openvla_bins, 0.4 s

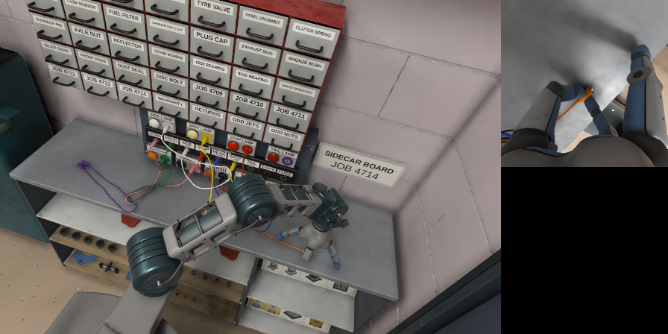R 194 288 1077, -14 70 70, -44 59 -68, 7, tips 0 -13 156, 106 0 152, 0 13 156, -106 0 152. Base. Camera 1644, 14 -70 -70

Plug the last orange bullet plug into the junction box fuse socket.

128 119 114 133 104 103 0 128 128 128 125 128 130 128 128 128 131 128 130 128 128 128
